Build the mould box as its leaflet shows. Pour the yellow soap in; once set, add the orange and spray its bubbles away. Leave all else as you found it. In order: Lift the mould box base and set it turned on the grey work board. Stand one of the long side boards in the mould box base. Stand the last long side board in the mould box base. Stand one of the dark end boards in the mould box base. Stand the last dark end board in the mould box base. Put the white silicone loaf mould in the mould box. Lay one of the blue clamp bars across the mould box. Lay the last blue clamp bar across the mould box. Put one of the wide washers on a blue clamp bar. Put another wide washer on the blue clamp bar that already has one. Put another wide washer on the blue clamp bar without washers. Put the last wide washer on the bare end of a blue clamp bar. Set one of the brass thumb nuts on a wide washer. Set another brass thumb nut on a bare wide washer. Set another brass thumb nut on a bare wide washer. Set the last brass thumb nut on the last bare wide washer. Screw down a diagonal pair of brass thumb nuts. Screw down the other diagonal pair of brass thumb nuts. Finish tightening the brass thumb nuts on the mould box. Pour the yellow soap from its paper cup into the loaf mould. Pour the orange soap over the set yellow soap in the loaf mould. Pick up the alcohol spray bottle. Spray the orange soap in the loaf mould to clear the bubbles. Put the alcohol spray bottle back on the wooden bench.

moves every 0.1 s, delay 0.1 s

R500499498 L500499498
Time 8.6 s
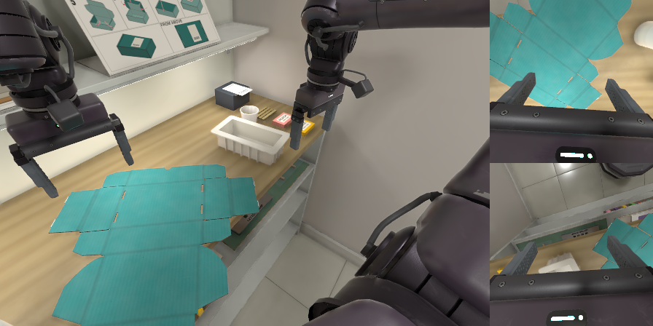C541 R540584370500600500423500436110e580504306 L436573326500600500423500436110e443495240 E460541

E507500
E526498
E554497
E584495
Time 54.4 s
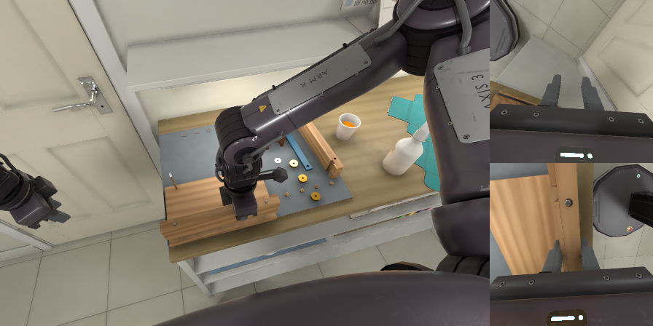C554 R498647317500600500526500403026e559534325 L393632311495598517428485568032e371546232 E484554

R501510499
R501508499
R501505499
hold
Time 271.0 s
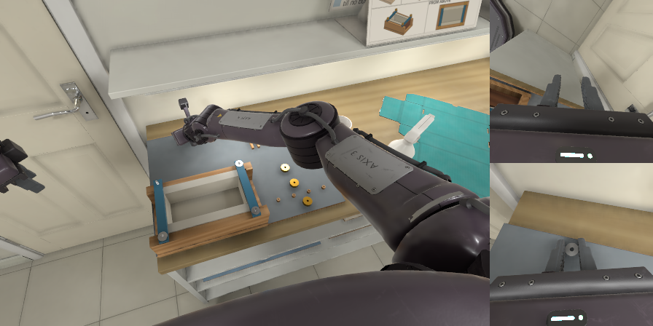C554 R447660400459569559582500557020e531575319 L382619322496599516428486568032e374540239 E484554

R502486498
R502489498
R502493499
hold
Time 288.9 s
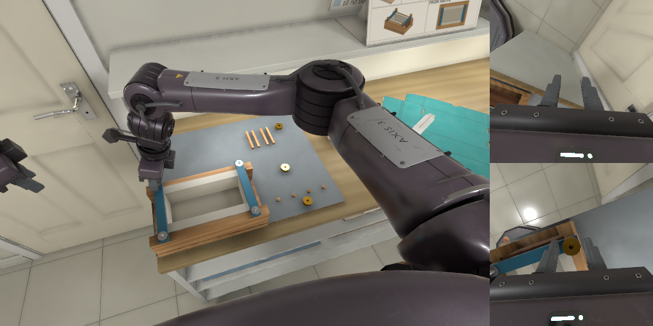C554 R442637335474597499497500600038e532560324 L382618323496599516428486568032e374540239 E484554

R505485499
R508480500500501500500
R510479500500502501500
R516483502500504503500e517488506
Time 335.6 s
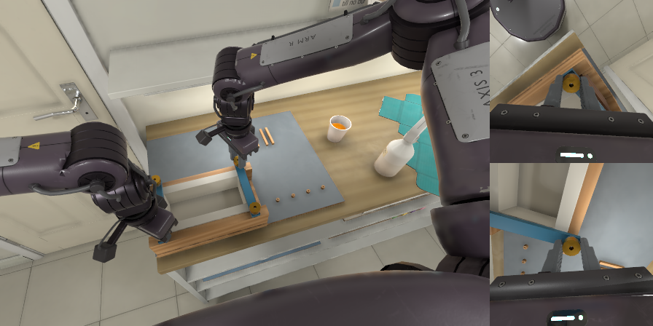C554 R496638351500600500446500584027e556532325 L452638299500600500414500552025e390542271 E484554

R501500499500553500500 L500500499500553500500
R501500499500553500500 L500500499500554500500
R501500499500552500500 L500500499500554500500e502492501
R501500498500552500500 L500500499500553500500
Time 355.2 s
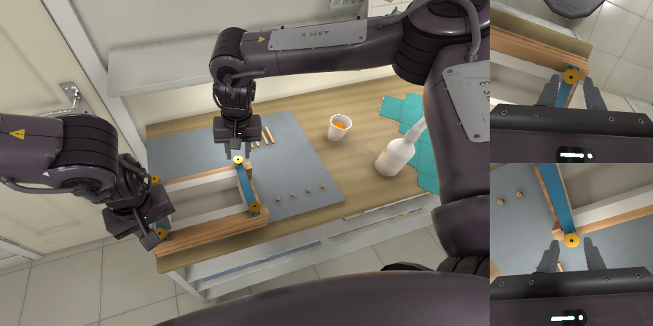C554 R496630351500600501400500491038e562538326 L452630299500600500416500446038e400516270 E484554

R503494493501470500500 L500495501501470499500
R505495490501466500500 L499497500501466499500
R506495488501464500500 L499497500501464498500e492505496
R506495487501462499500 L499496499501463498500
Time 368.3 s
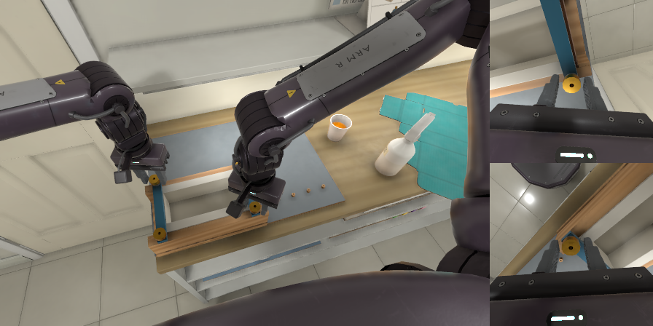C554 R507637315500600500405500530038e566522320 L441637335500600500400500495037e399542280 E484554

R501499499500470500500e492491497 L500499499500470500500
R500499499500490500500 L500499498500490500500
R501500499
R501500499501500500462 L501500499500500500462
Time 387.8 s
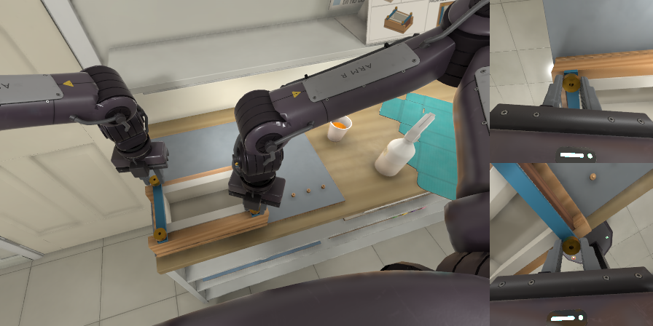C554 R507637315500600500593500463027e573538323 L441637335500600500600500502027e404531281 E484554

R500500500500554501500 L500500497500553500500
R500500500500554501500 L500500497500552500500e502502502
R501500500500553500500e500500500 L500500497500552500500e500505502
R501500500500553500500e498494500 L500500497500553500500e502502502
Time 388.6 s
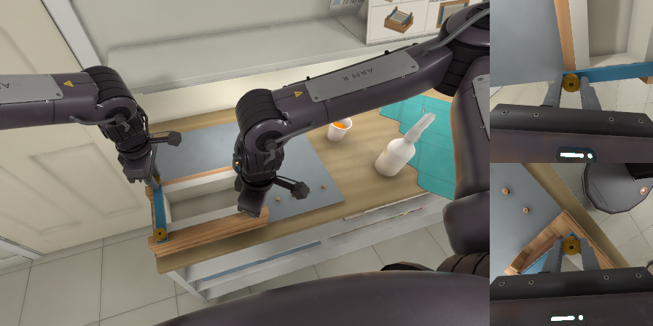C554 R507637315500600500456500410027e575542323 L441637335500600500497500400027e404530280 E484554

R501500499500554500500 L500500498500553500500
R501500499500550500511e499505500 L500500498500549500511
R501500499500531500500 L500500498500530500500
L500500498500510500500
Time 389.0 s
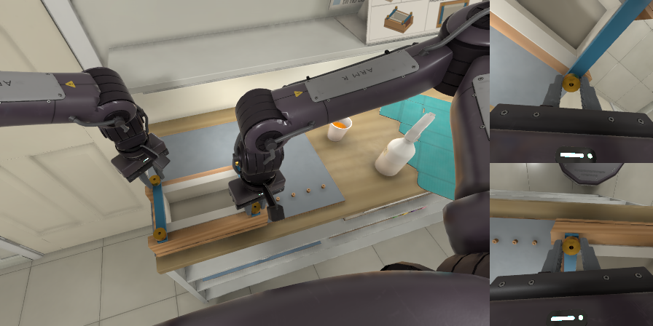C554 R507637315500600500407500464027e575541323 L441637335500600500431500428027e407526281 E484554

hold
hold
L501499499500500500500
hold
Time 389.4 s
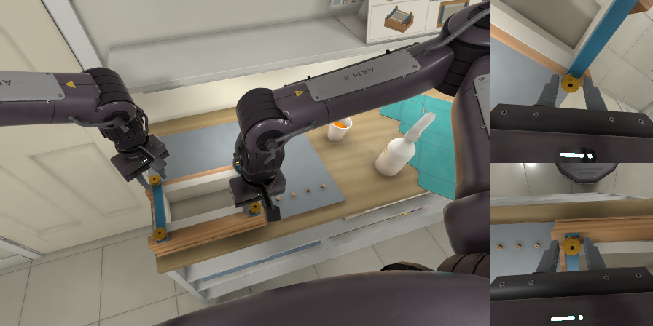C554 R507637315500600500406500467038e575541323 L441637335500600500428500430038e407526281 E484554

hold
hold
R499499499500478500500 L500499499500478500500
R499499499500455500500 L500499499500455500500
R500499499500447500500e496491500 L499500499500447500500
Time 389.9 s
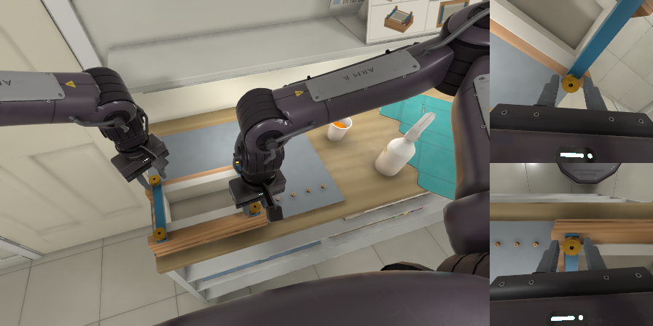C554 R507637315500600500411500454038e575541323 L441637335500600500438500421038e406527281 E484554

R500499499500446500500 L499500499500447501500
R500499499501447500500 L500499498500448501500
R500500498501447500500e497492500 L501499498500448500500
R500499499500446500500 L500499499500447500500
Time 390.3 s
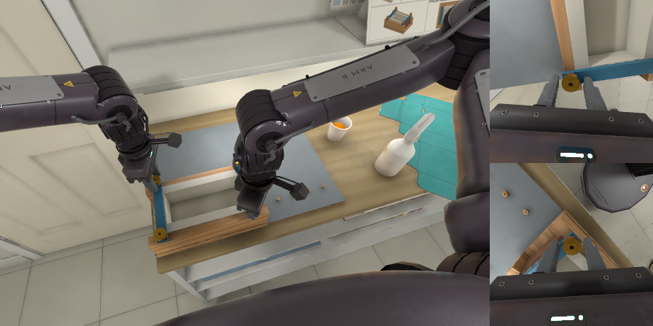C554 R507638315500600500472500404038e574538323 L441637335500600499514499401038e403534281 E484554

R500499499500446500500e495490499 L500500499500447500500
R500499499501447500500 L500500499500447500500
R500499498500447500500 L500499498500447500500
R501499499500447500500e495491499 L500499498500447501500e500509500
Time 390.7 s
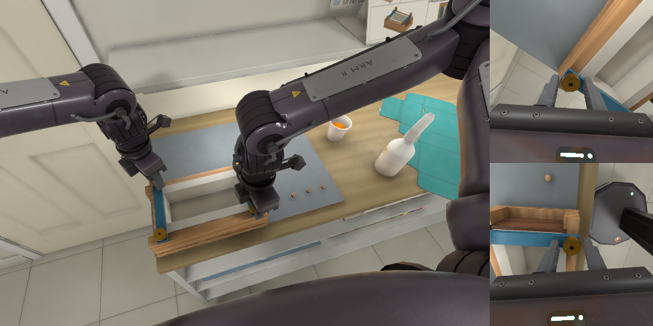C554 R506637315500600500551500414038e572534323 L441638335500600499581499442038e400540280 E484554

R500499499500447500500 L501499499500448501500e501501501
R501499499501446500500 L501499500500448500500e503499502
R501499499500446500500 L500499499500447500500e503499502
R500499499500447500500 L500499499500447501500e502502502
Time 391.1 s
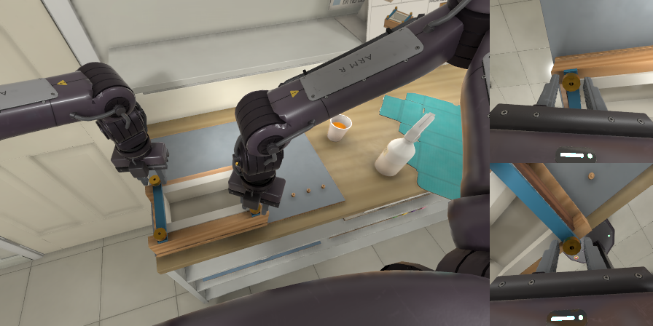C554 R507637315500600500598500478038e570529322 L441637335501600499598500518038e399541280 E484554

R500500499500447501500 L500499499500447501500e501500501
R500500498500447501500 L500499498500447500500
R500499499501446500500 L501499498500447500500e500500500
R500499499501446500500e495495499 L500500499500447500500
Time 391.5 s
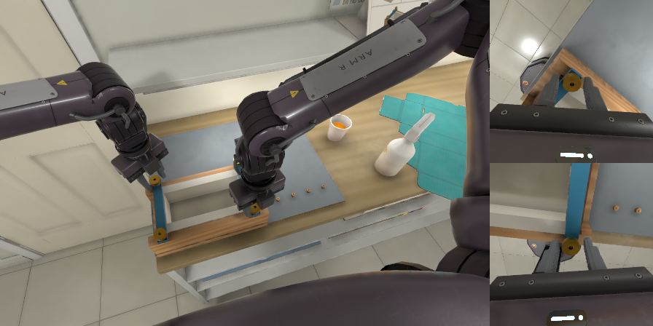C554 R507637315499600500583501556038e568525321 L441637335500600499555500584038e399542280 E484554

R500499499500447500500e499500500 L500499499500447500500e503498502
R500500499500447500500 L500499499500447500500
R501499499500447500500e500502501 L501499499500448501500e502501502
R501499499500447500500 L500500498500447500500e504500503
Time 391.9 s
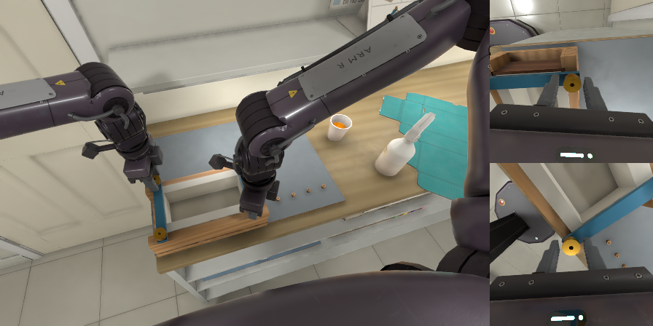C554 R506637315500600500516500599038e567523320 L441637335501600500477500597038e399541280 E484554

R500500499500446500500e498499500 L501499499500447500500e502499503
R500499499500446500500e501504502 L500499499500447500500e502501502
R500499499500447500500 L500499499500447500500e501500501
R500500499500447500500 L500499498500447500500e501501501
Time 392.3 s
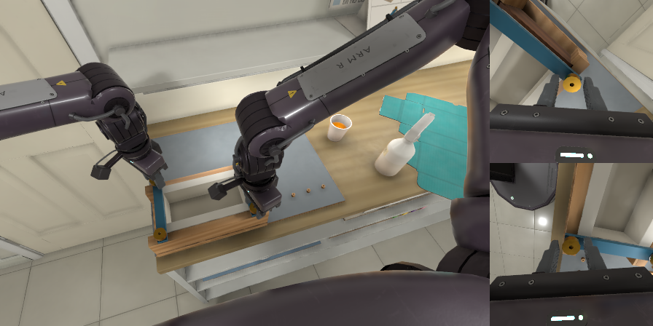C554 R507637315500600500438500579038e567524320 L441637335500600500414500550038e399541280 E484554

R500499499501447500500 L500499498500448500500
R500499498501446500500 L500499499500447500500e499511501
R500499498500450500500 L500500499500451500500
R500499499500470500500e494492497 L500499499500470500500
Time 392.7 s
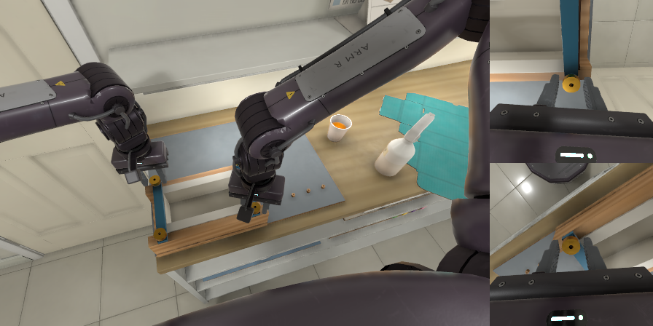C554 R507637315500600500400500509038e564520319 L441637335500600500404500472038e398544280 E484554

R501500500500490500500 L500499499500489500500
hold
R501499499500500500462 L501500499500501500462
hold
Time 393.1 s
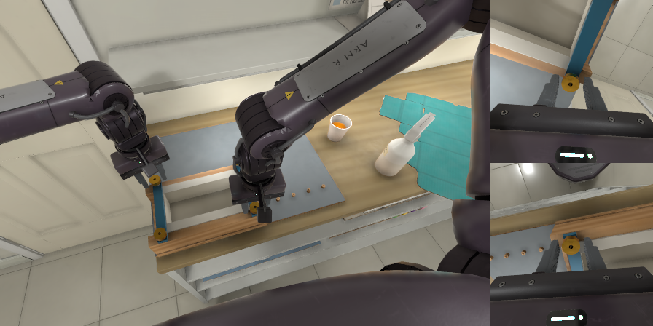C554 R507637315500600500402500482038e563518318 L441637335500600500415500447038e398545279 E484554

hold
hold
hold
hold
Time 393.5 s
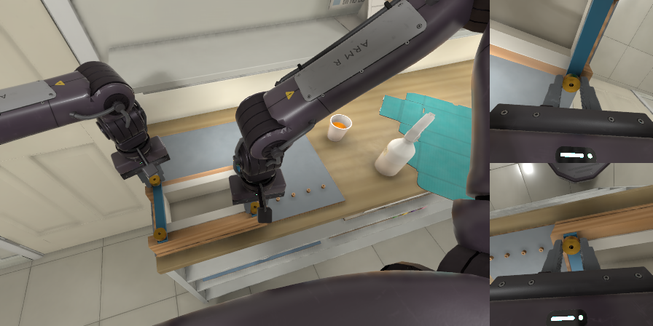C554 R507637315500600500402500482027e563518318 L441637335500600500415500448026e398545280 E484554

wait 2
R500499499500523500500 L500499498500522500500e502493501
R500500499500546500500 L500499498500544500500
R500500499500553500500 L500499498500552500500
R500500499500553500500 L500499498500553500500e505489502
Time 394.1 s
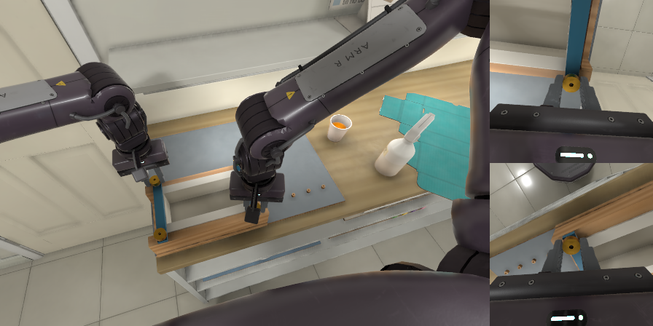C554 R507637315500600500401500516027e564520319 L441637335500600500402500478026e399543280 E484554

R500500499500553500500 L500499498500553500500
R500500499500553500500e505510503 L500499498500553500500e507488503
R500500499500554500500 L501499498500553500500
R500500499500554500500 L501499498500553500500
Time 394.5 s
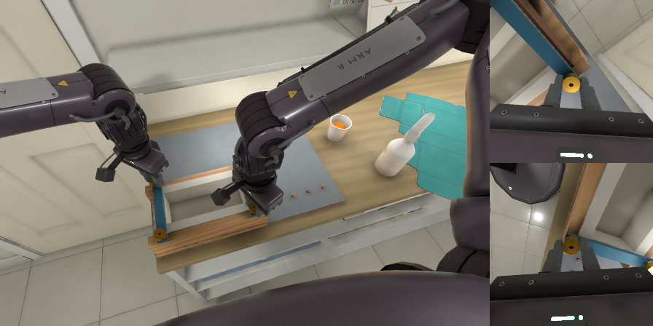C554 R507637315500600500443500582027e567525321 L441637335500600500417500555026e400538280 E484554

R500500499500553500500e505510503 L501499498500553500500e508487502
R500500499500553500500 L501499498500553500500
R500500499500554500500 L501499498500553500500
R500500499500554500500e504510502 L501499498500553500500e505496503
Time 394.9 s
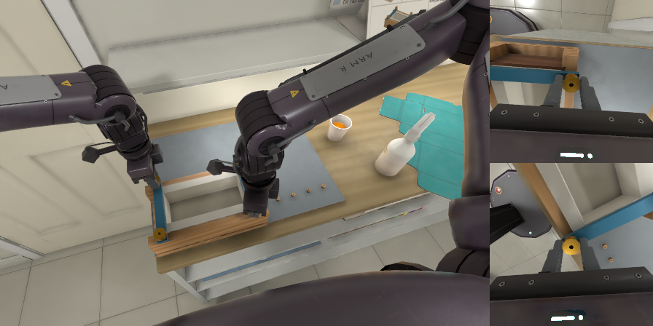C554 R507637315500600500521500598027e570529322 L441637335500600500482500598026e403532280 E484554

R500500499500553500500 L501499498500553500500e502501502
R500500499500553500500 L501499497500552500500
R500500500500554500500 L501499497500552500500e501501501
R500500500500554500500 L501499497500553500500e500503501
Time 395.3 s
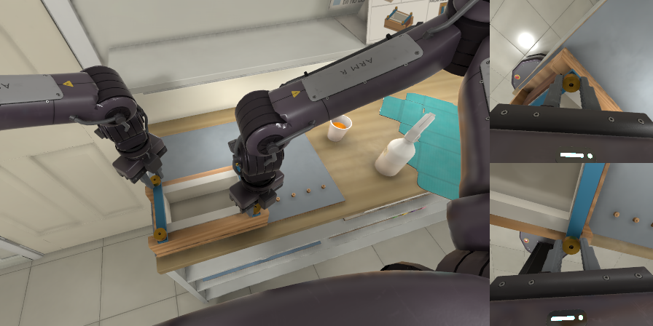C554 R507637315500600500586500551027e572534322 L441637335500600500559500581026e405530281 E484554

R500500500500553500500 L501499497500553500500e501504502
R500500500500553500500 L501499497499553500500e501504502
R500500500500554500500 L501499497499553500500
R500500500500554500500e502507501 L500499497499553500500e502500502
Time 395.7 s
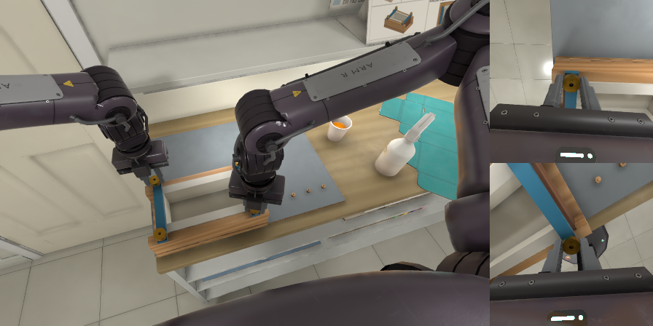C554 R507637315500600500596500473027e573538323 L441637335500600500599500513026e404531281 E484554

R500500500500553500500 L500499497499553500500
R500500500500553500500 L500499497499553500500e501503502
R501500500500554500500e500501500 L500499497499552500500
R501500499500554500500e498496500 L500499497500552500500e501502501
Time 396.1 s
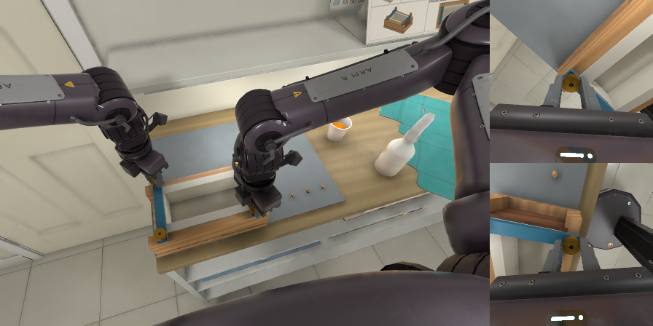C554 R506637315500600500546500411026e574541323 L441638335500600500578500437026e404531281 E484554

R499500499500554500500 L500499497500553500500e499505501
R499500499500554500500 L501499498500553500500e502503502
R500499499500479500500 L500499499500480500500e503499502
R502499499500457500500
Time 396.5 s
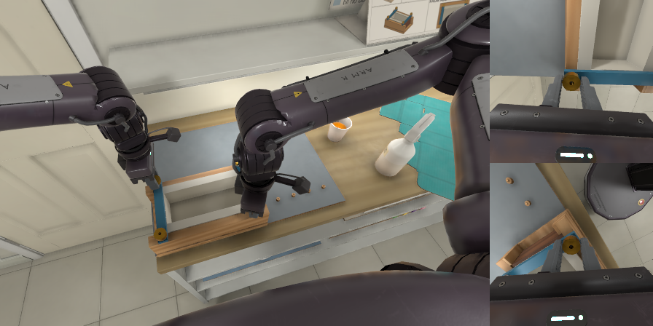C554 R507637315500600500470500405028e575541323 L441637335500600500514500401028e404531281 E484554

hold
hold
L501499499500501500500
L501499499500510500500
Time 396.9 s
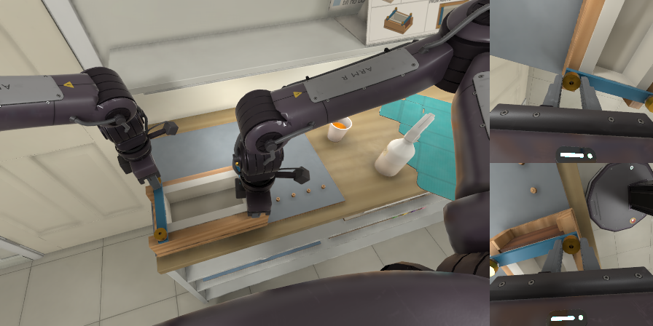C554 R507638315500600500507500400027e574540323 L441638335500600500548500413027e404531281 E484554

R502499499 L501499499500526500500e500504501
L501499499500537500500
L501499499500540500500e501503502
L501499499500540500500
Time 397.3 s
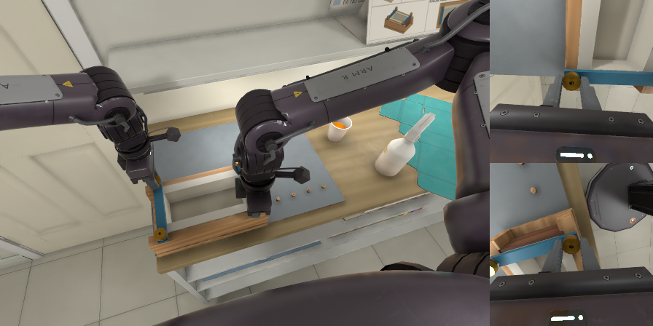C554 R507637315500600500507500400027e575540323 L441637335500600500516500401027e405530281 E484554

L501499498500541500500
L501499498500535500500
L502499497500526500500
R501499499500500500500 L501499498500492500500
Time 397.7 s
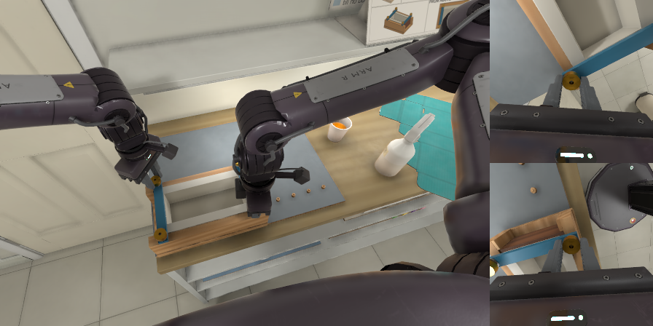C554 R507638315500600500507500400027e574540323 L441638335500600500463500407027e405529281 E484554

hold
L500499499
hold
hold
R501499499500500500513 L500499499500500500513
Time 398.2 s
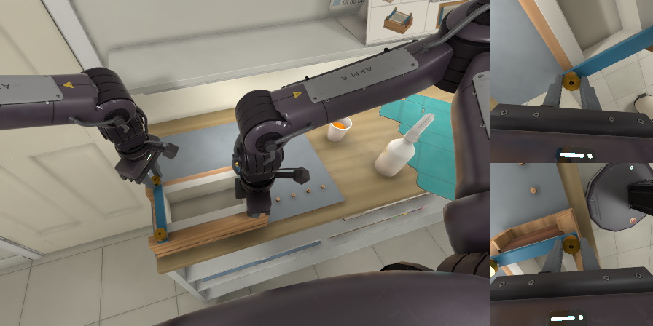C554 R506638315500600500507500400027e574540323 L441638335500600501469501405026e405530281 E484554

hold
hold
hold
hold
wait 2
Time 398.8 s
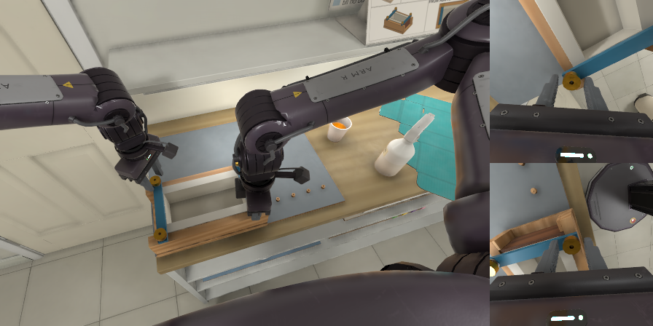C554 R506638315500600500507500400040e574540323 L441638335500600501469501405039e404530281 E484554

hold
R500490498 L500490498
R500482499e501486497 L500481498500499500500
R500481499500497500500e501485497 L501480497501497500500
R500485499500493500500e500488497 L501484495501494500500
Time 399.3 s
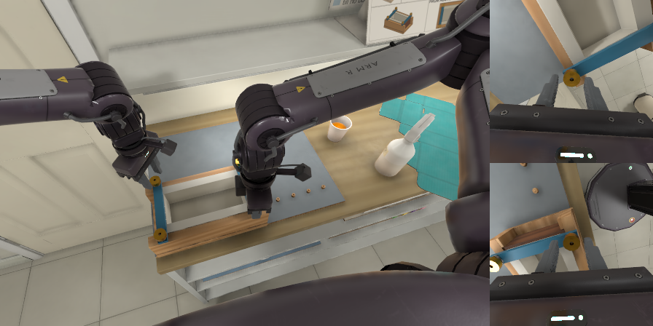C554 R507634315500600500507500400040e575537322 L441634335500600501470501405039e404527279 E484554

R499491500500487500500e500494499 L500488490502488499500
R499495502501481500500e498495499 L499491485503481498500
R499496502501476500500 L498491479503475497500
R499496502500472500500 L497490474502471496500
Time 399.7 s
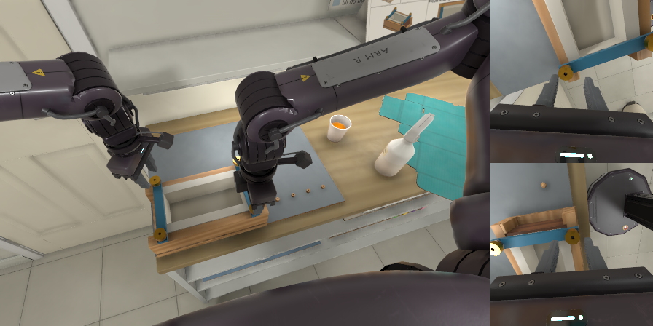C554 R506629316499600500526500403040e575533321 L440628331501600504488504401039e399526275 E484554

R500496503500470500500 L496490472502469496500
R500496504501470500500 L497492472501469497500
R500497504501470500500 L498493474500469497500e484503482
R500498504500469500500 L498494476500469496500e487502483
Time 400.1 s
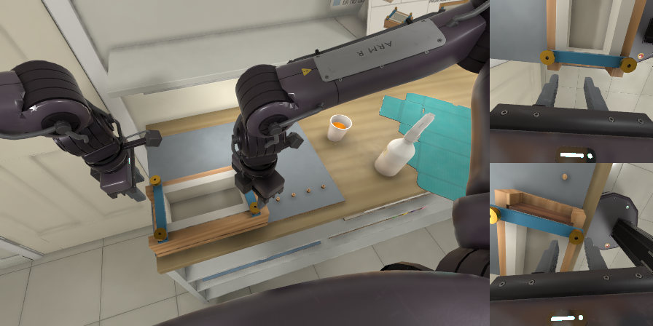C554 R506628318499600501565501424040e575531321 L439624320504600508534506406039e389527265 E484554

R500498504500469500500 L498495478500469497500
R500498505501470500500 L499496479499470497500
R500498505501470500500e496492498 L499496480499470496500
R500498505500470500500 L500496482499469496500
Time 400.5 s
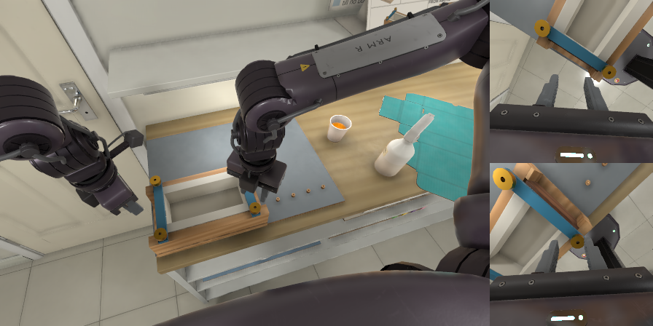C554 R506627320499600501592501462040e575529321 L438622311505599510573504432039e383529257 E484554

R499499505500470500500 L501497484499469497500
R499499506501470500500 L501498485498469497500e496502494
R500500507501470500500 L502498487498469497500e497501495
R500500507500470500500 L503499489499469497500e498502497
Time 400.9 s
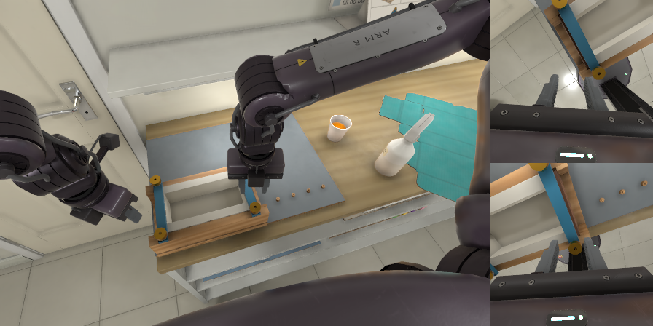C554 R505627323499600501600501507040e573526320 L438621304505599511596498473039e380531252 E484554

R499500507500470499500 L504499490499469497500
R498500507501470499500 L504499491498469496500
R498500507501469500500 L504500492498469497500
R498500508500470500500 L504501493498469497500
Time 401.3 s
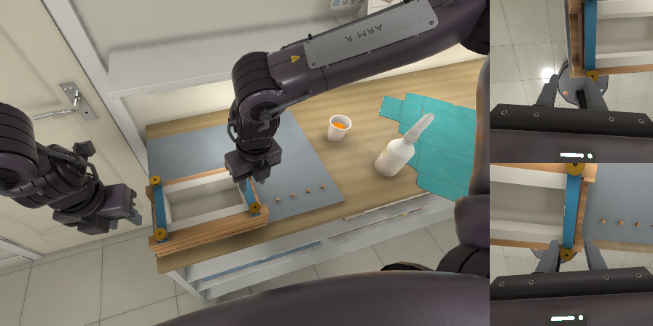C554 R505627327500600501586500551040e571524320 L439621299505599511598493520039e378532250 E484554

R499500509500470500500e492494499 L505501495498470497500e502500504
R498501509500470500500e492493499 L505501496498470497500
R498500509500470500500e491494499 L506501496498469497500
R498500509500469500500 L506501497498469497500
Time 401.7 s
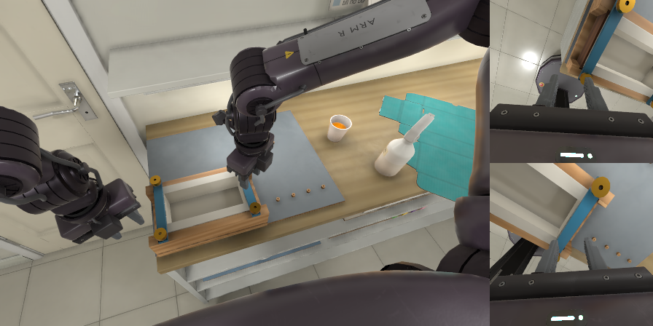C554 R504628331500600501554499584040e568522319 L441621297505599510578490562039e379533251 E484554

R497501510500469500500 L506501498497469498500
R497501510500470500500e494506504 L506502498497469498500
R497501510500470500500e495506504 L506502499498469498500
R497501510500470500500e493502502 L506502499498469498500e507492508
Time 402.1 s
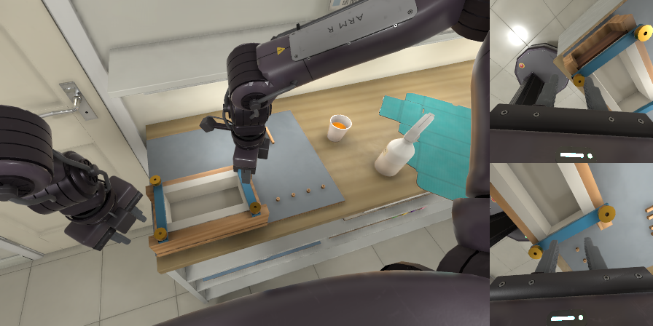C554 R502628336500600500510500600040e566521320 L443622297504600508540491591039e380534255 E484554

R497500510501470500500e494506503 L506502499498469498500e508490509
R497500510501470500500e494506503 L506502500498469498500e506498510
R496501511500470500500e491502502 L506503500498469498500e505503510
R496501511500470500500e492505503 L506504501498469499500
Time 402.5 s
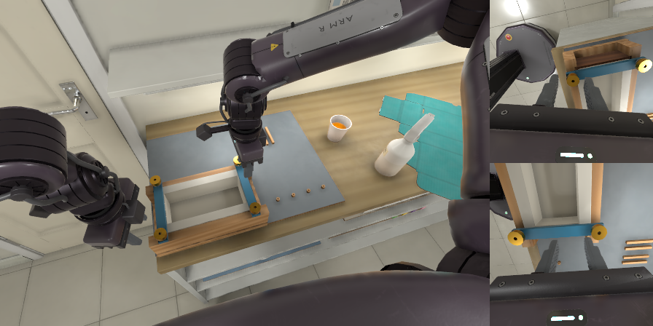C554 R500629341500600501464499593040e563523321 L446624297503600507493493600039e383532258 E484554

R496500510500470500500e492505503 L506503501498469499500
R497500510500469500500 L506503501498469499500
R496500510500469500500 L506503501498469499500e508495509
R496500510500470500500 L505503500498469499500e510493509
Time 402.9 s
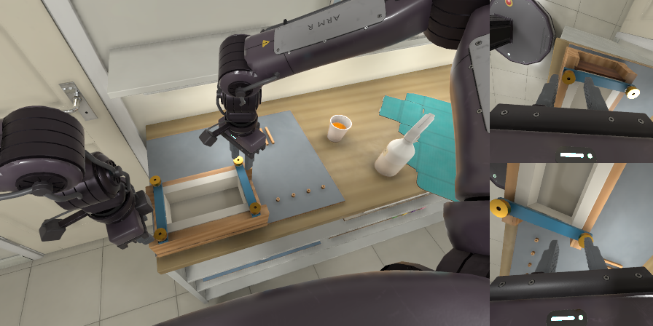C554 R498629346500600500426500567040e560523321 L448625298502600505448497585039e385533262 E484554

R497500509500473500500 L505503501498469500500e507499510
R497500508500476500500 L505504500498469500500e505505510
R498500506500481500500 L505504501499469500500e503506508
R499499503500488500500 L505503501499470500500e503505507
